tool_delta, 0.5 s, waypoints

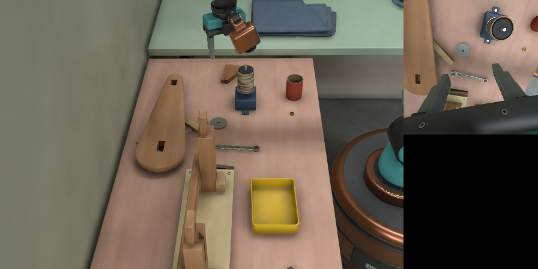R 21 798 1225, 0 100 0, 94 0 33, 68. Camera 1050, -4 67 74, 100 6 0

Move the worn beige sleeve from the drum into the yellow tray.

R541582545500500500500
